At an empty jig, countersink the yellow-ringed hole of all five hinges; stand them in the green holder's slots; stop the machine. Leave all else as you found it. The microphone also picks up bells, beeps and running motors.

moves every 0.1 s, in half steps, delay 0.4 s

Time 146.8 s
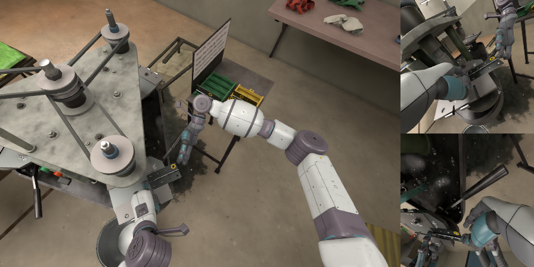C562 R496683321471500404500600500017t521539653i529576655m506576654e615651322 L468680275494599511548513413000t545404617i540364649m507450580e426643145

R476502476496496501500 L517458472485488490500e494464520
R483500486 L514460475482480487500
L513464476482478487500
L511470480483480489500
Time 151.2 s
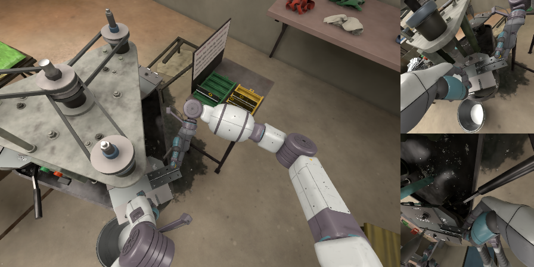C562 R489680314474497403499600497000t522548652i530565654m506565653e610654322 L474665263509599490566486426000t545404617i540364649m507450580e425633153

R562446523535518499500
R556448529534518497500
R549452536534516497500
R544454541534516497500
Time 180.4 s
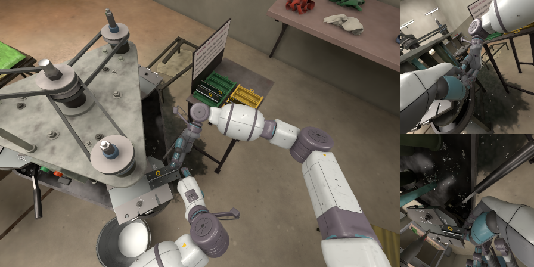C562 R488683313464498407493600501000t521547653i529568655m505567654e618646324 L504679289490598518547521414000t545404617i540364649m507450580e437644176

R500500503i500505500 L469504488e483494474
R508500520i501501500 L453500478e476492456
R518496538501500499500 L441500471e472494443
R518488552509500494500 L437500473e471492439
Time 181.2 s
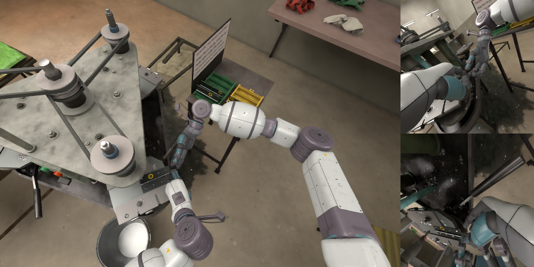C562 R491682320464501407495600503014t521541653i530575655m505576654e618645324 L491682285490598519547521414000t545404617i540364649m507450580e432643165

R482472515530500482500 L492500497
R483476514527500485500
R486480511521500487500
R489486508516500490500 L500500500
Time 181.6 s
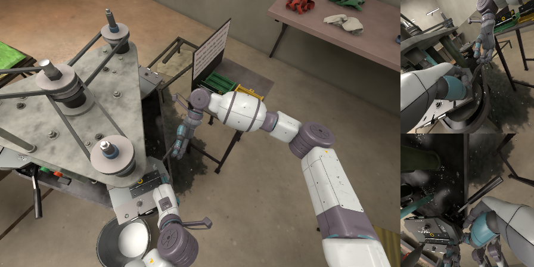C562 R489677327465523409506597522014t521541653i530575655m505576654e614639327 L483682282490598519547521414000t545404617i540364649m507450580e429641157

R493492504511498494500
hold
R500498500
hold
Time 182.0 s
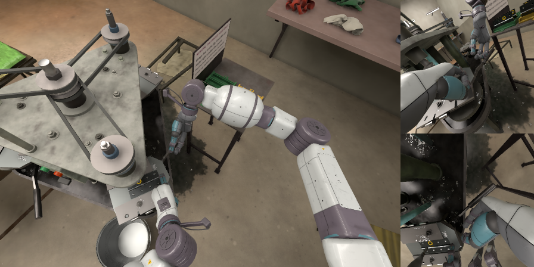C562 R487674330468540414515592537014t521541653i530575655m505576654e608637328 L483682282490598519547521414000t545404617i540364649m507450580e429641157

hold
hold
hold
hold
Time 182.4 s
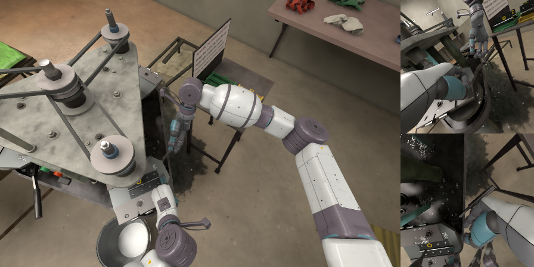C562 R486673330469542415516591539014t521541653i530575655m505576654e608636328 L483682282490598519547521414000t545404617i540364649m507450580e429641157

hold
hold
hold
hold
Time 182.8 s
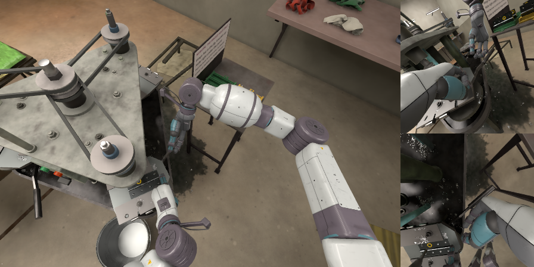C562 R486673330469542415515591539014t521541653i530575655m505576654e608636328 L483682282490598519547521414000t545404617i540364649m507450580e429641157

hold
hold
hold
hold
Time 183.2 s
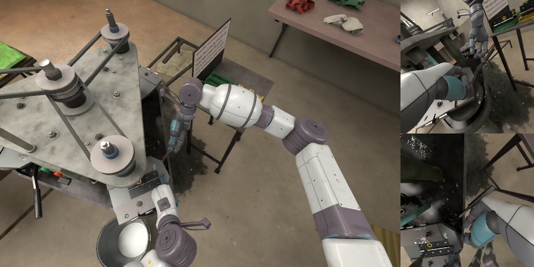C562 R486673330469542415515591539014t521541653i530575655m505576654e608636328 L483682282490598519547521414000t545404617i540364649m507450580e429641157

hold
hold
hold
hold
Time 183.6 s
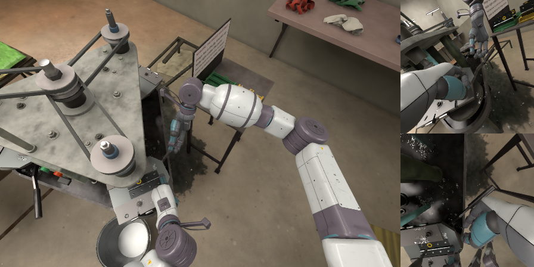C562 R486673330469542415515591539014t521541653i530575655m505576654e608636328 L483682282490598519547521414000t545404617i540364649m507450580e429641157

hold
hold
hold
hold
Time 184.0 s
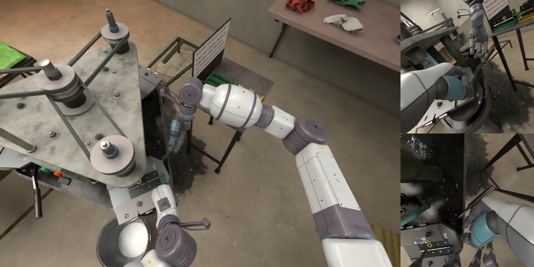C562 R486673330469542415515591539014t521541653i530575655m505576654e608636328 L483682282490598519547521414000t545404617i540364649m507450580e429641157

hold
hold
hold
hold
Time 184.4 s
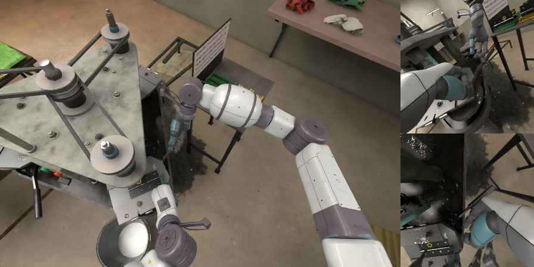C562 R486673330469542415515591539014t521541653i530575655m505576654e608636328 L483682282490598519547521414000t545404617i540364649m507450580e429641157

hold
hold
hold
hold
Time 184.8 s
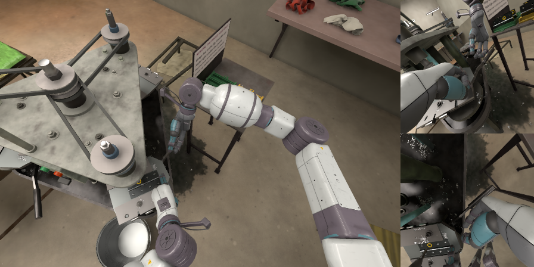C562 R486673330469542415515591539014t521541653i530575655m505576654e608636328 L483682282490598519547521414000t545404617i540364649m507450580e429641157

hold
L499500499
hold
hold
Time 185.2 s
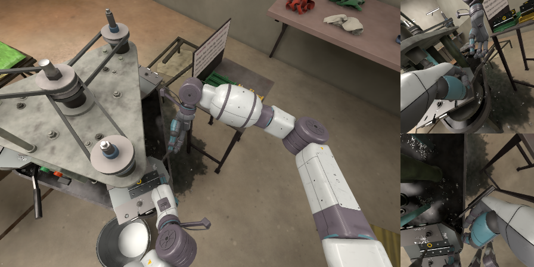C562 R486673330469542415515591539014t521541653i530575655m505576654e608636328 L483682282490598519547521414000t545404617i540364649m507450580e429641157

hold
hold
hold
hold
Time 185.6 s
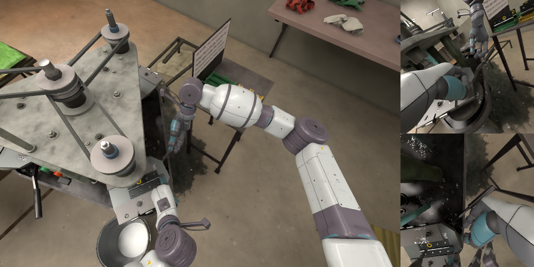C562 R486673330469542415515591539014t521541653i530575655m505576654e608636328 L483682282490598519547521414000t545404617i540364649m507450580e429641157

hold
hold
hold
hold
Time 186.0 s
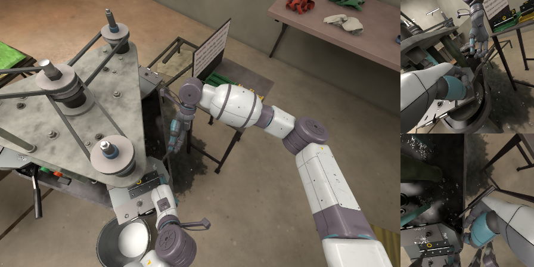C562 R486673330469542415515591539014t521541653i530575655m505576654e608636328 L483682282490598519547521414000t545404617i540364649m507450580e429641157

hold
hold
Rt500502500i500498500m500499500 L503498503
R500500503t500506500i500495500m500495500 L507496501499500499500
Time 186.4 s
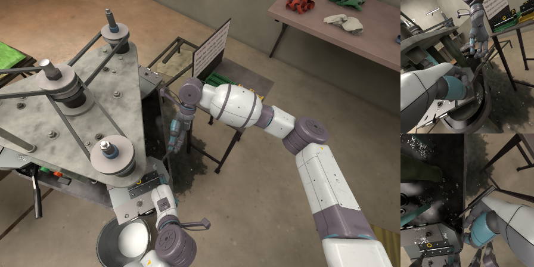C562 R486673330469542415515591539014t521541653i530575655m505576654e608636328 L483682282490598519547521414000t545404617i540364649m507450580e429641157

R504502513506502497500i500495500 L511480494493500496500
R508506526511502494500t500505500i500494500m500495500 L510464485487500493500
R514510543523504492500t500505500i500494500m500495500 L489456469486500491500e485460490
R519516557528504489500t500505500i500494500m500495500 L465462450487500493500e476460459
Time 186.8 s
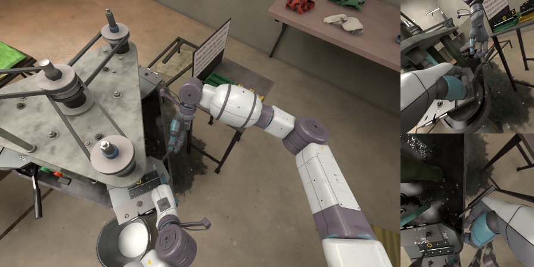C562 R486673330469542415515591539011t521543653i530574655m505574654e608636328 L483681282490598518547521414000t545404617i540364649m507450580e429641158

R522518565533504488500m500495500 L438470437490498496500e471468428
R522518568535504488500t500505498i500496498m501498499 L424476434494500497500e474474411
R522520568537506486500t501511497i499492497m501496499 L410486446496500499500e477482405
R521522564534506486500t501512496i499492497m500497499 L403492461e482486414
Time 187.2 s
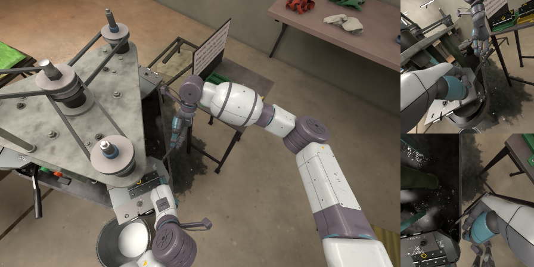C562 R489676339470554422521584550000t521549653i530567655m505568655e608635329 L482674276495599510548511413000t545404617i540364649m507450580e426635155

R517532548524504490500t501505499i500496499m500499500 L407500477e489490429
R512544533514502494500t501502499i500497499m500501500 L417504487e493492445
R508546520 L438502494503500500500e496496462
R506544511504500499500t501502499i500497499 L456502495
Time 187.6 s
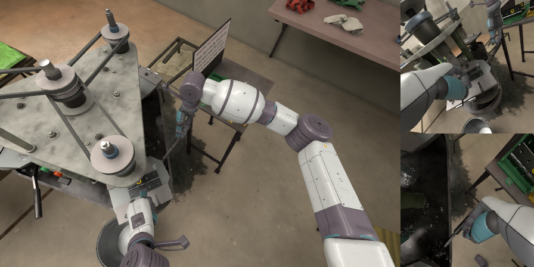C562 R494680353473574438530568567000t521552653i530565655m506564654e608632329 L465671265496600507548508412000t545404617i540364649m507450580e422631137

R503546506 L477502497
R503552506 L490502501
R500556506
R501556504i500501500
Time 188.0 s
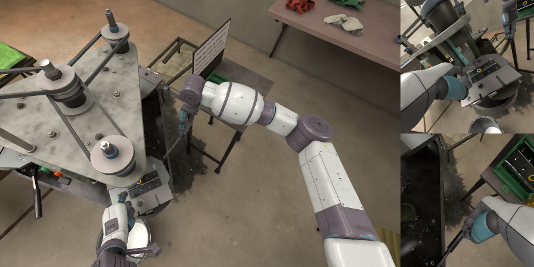C562 R496688358474578443532562571000t521550653i530564654m506559651e609633329 L451671262496600508548509413000t545404617i540364649m507450580e421630128

R499552501t500505498
R500544500i500503501
R499532499t500505498
Rt501504498
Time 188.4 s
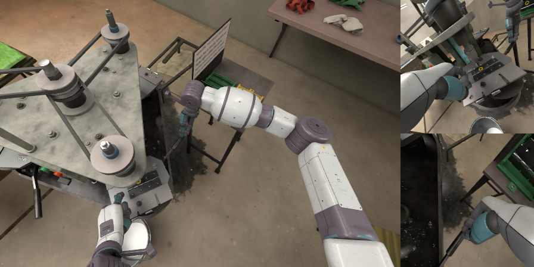C562 R497696359475579444532562572000t521548654i530561653m506560652e609636328 L450671262496600508548509413000t545404617i540364649m507450580e420630127

R499514499i501504501
hold
Rt500504499
Ri501504502
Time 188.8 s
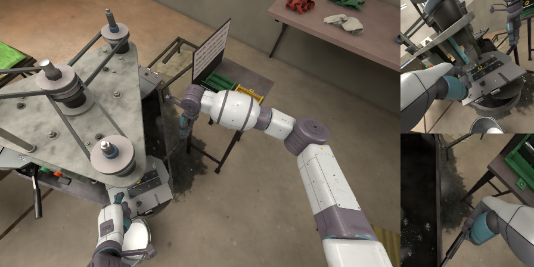C562 R497700360475579444532562572000t520548653i530560653m506561652e609637328 L450671262496600508548509413000t545404617i540364649m507450580e420630127

hold
L499502504
Ri500504501
hold
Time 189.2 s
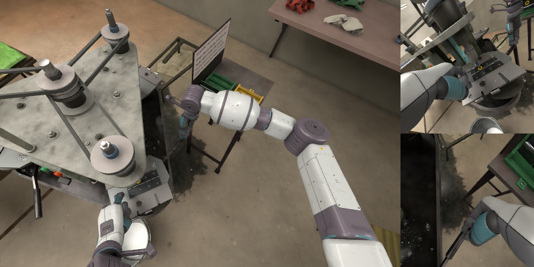C562 R497700360475579444532562572000t520548653i531561653m506560652e609637328 L450671262496600508548509413000t545404617i540364649m507450580e420630127

hold
hold
Rt500503499
hold
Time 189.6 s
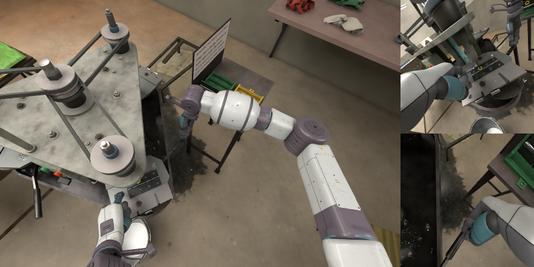C562 R497700360475579444532562572000t520548653i531561653m506560652e609637328 L450671263496600508548509413000t545404617i540364649m507450580e420630128

hold
hold
hold
hold
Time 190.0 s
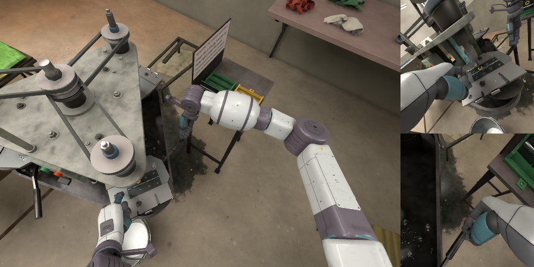C562 R497700360475579444532561572000t520548653i531562653m506560652e609637328 L450671263496600508548509413000t545404617i540364649m507450580e420630128

hold
hold
hold
R499526499
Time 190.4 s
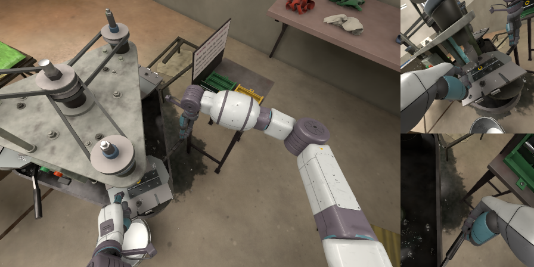C562 R497700360475579444532561572000t520548653i531562653m506560652e609637328 L450671263496600508548509413000t545404617i540364649m507450580e420630128

R499538496i501504502e499504499
R499540496
R499530496m500504502
R499524496t500503499
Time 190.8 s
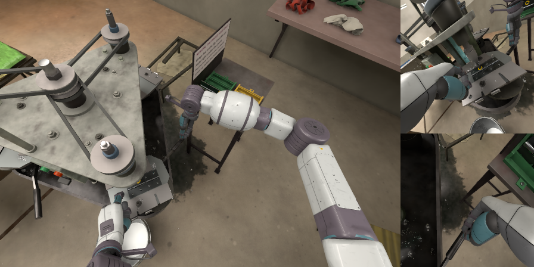C562 R496701360475579444532561572000t520548653i531561653m506560651e609638328 L450671263496600508548509413000t545404617i540364649m507450580e420630128

R499520496
R499520496
R499522496t500503499
R499522496
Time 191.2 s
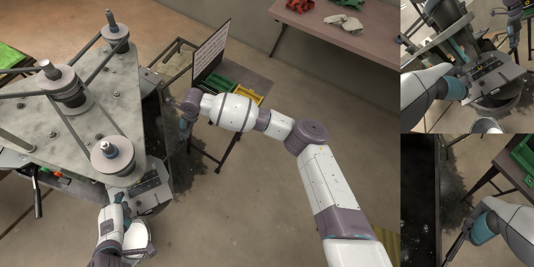C562 R496705360474579444532562572000t520548653i531561653m506560652e609638328 L450671263496600508548509413000t545404617i540364649m507450580e421630128

R499524496
R497526494i501507502 L500504503
R499526493
R499526493
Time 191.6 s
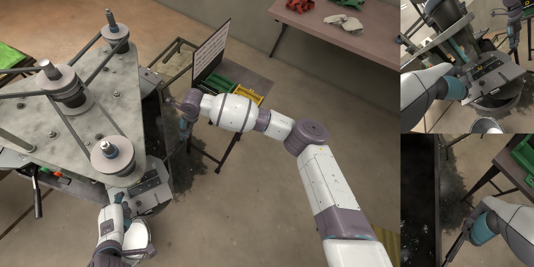C562 R496705360474579444532561572000t520547653i531560653m506559651e609638328 L450671263496600508548509413000t545404617i540364649m507450580e421630128

Rt500503499
hold
hold
hold
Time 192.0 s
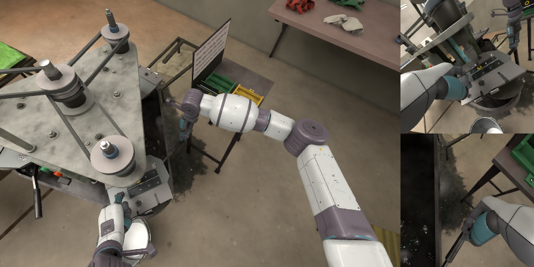C562 R496706360474579445532561572000t520547653i531559652m506558651e608638328 L450671263496600508548509413000t545404617i540364649m507450580e421630128

Ri501508503
R499514493
R499500496
R500476497
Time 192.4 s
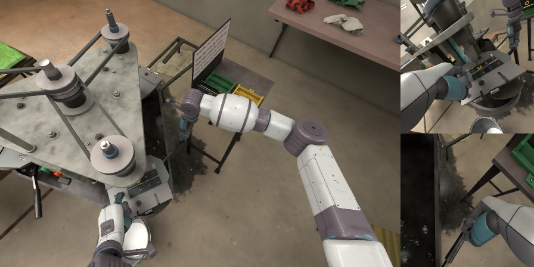C562 R496706360474579445533561572000t520546653i531559652m506558651e608638328 L450671263496600508548509413000t545404617i540364649m507450580e421630128

R500452497
R500436494t499502499
R497434491i500502501 L499502501
R493436487i499500500 L493516513503500503500
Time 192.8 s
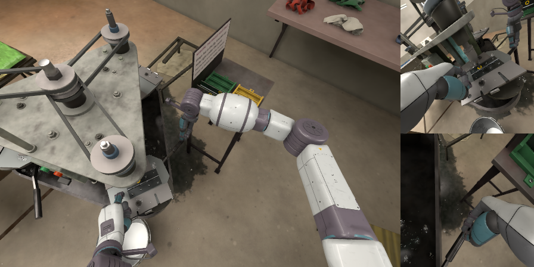C562 R496703360475579444533561572000t520548652i531562653m506560652e609638328 L450672263496600508548509413000t545404617i540364649m507450580e421630128

R492442486i499499500e494480506 L489528523504500504500
R492466489i499498500 L491526520
R494488494t499505499i499496499m500502501
Rt501513496i499492497m500498499 L500500500503500500500
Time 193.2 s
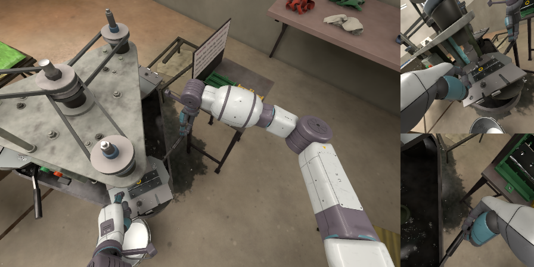C562 R496688359475579445533561572000t520548652i532566654m506560651e609634329 L450672263495599509548510413000t545404617i540364649m507450580e421631128

Rt502518494i499488495m500495498
Rt502511497i499493498m500497499
Rt501502499i499498499m500499500
Rt500498500i500501500m500501500
